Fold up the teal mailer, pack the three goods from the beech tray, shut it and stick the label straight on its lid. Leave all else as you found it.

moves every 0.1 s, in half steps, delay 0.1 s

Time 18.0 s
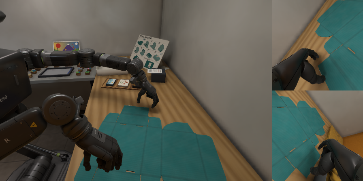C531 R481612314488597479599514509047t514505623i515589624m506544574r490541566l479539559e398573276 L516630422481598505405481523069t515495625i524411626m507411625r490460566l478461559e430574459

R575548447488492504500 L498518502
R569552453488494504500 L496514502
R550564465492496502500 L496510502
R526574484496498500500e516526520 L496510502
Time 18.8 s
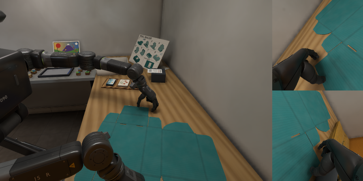C531 R495636303486595472597518513047t515505623i515589624m506544575r490541566l479539559e405581284 L515636422481598505405481523070t515496625i524411626m507411625r490460566l478461559e430577460

R472498532 L462500517500498500500m499500500
R474498532500498500500 L462500525498496500500e489492556
R476498532500496500500 L458498535
R473498540500494502500 L453498543500496502500
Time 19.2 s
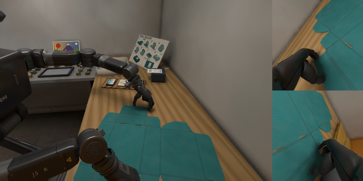C531 R490636309487595471597518514047t515505623i515589624m506544575r490541566l479539559e403581282 L508636426482598504404482522070t515496625i524410626m506411625r490460566l478461559e427575473

R469498546500494502500 L445500549500494502500
R467498550500494500500 L441498553500492502500
R465498553500494500500 L437498555500494500500
R463498555500492502500 L437500555500494500500m501500500
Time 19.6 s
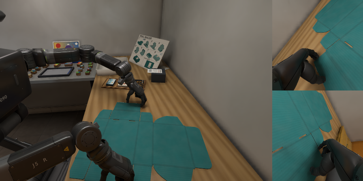C531 R484636319488595471597518518047t515505623i515589624m506544575r490541566l479539559e403582281 L497636436482598503403481517070t515496625i524410626m506410625r490460566l478461559e421574489

R463498555500492502500 L437500557500494502500i500501500e457490569
R465498553500494500500 L437498555500492502500
R465498553500494500500e508496506 L437498555500492502500i500502499
R465498551500494500500 L439500551500494502500m499500500
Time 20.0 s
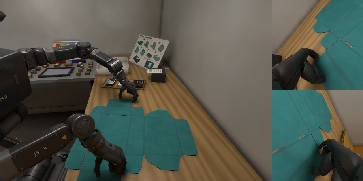C531 R477636329489595470596518523047t515505623i515589624m506544575r490541566l479539559e403582282 L484636447482598502402482512070t515496625i524411625m507410625r490460566l478461559e411572503

R471498544500494502500i501500499 L449500545500496502500i500501500
R476498534500496502500 L458498535500496502500
R486498520 L474498520i500499501
R494498506500498500500i501500500
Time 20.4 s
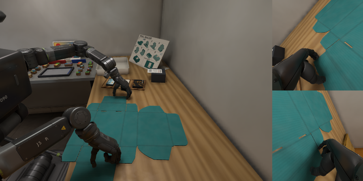C531 R472636337490595469595519525047t515505623i515589623m506544575r490541566l479539559e405582283 L476636454481598501402481510070t515496625i524411625m506410625r490460566l478461559e404573510

hold
hold
Ri500500501
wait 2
R498498498
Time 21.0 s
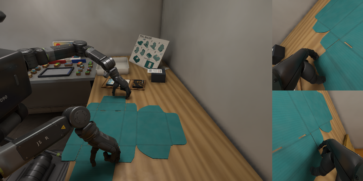C531 R472636337490595470595518526047t515505623i516589624m506544575r490541566l479539559e404582283 L476636454481598501402481510070t515496625i524411626m506410625r490460566l478461559e404573510

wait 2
R498498500i499501500
hold
Li500500499
R498480500t500503496i500494491 L500482498500502500500
R498450502502498500500t500508489i501489483 L502450492500504500500
R482438510506492498500t501511485i502489485 L504436480498514498500e506474494
R452454523514482496500t501511487i501496492 L499452462498526496500e510480490
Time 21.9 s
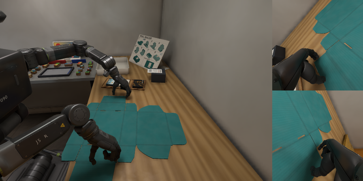C531 R472630337490595470595518527036t515511616i515579612m506544575r490541566l479539559e404580282 L476630453481598502403481512070t515496625i524411625m506410625r490460566l478461559e404570510

R428480533518474494500t500505498i500497499m500500499 L495480450498536496500i500500501e512494488
R420498535520470494500t500500498i500500499 L493494444496538494500e516504486
R421502537522470494500t500502498i500499499 L495498446494538496500
R421504537522470496500t501509495i501493497m500500499r500500499l500500499 L495500448496538496500
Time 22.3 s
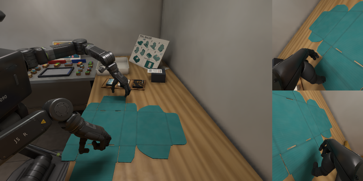C531 R459626344499598481589510545028t516517609i516576608m506544574r490541566l479539559e395581274 L476626444485599504408485535070t515496625i524411626m506410625r490460566l478461559e407569508

R421502537522470494500t500499499i500498500m500500501r500500501l500500501 L495498446496540494500
R421504537520470494500t501500500i500499500m500500501r500500501e452504469 L493500448494538494500
R419506539520470494500t500497501i500502501 L493500448494538496500
R421506541522470496500 L495500448496538496500
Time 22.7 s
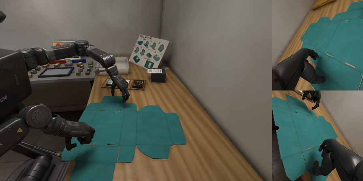C531 R444627352506600496577498564024t517520606i517574607m506544574r490541566l479539560e385582268 L475626433489599504420489559070t515496625i524411626m506410625r490460566l478461559e410571504

R427510547522470496500 L495500446496540496500
R435516557520472494500 L495500448494538494500
R445524567516476494500 L493500448494538494500
R457530575514480494500 L495500448496538494500
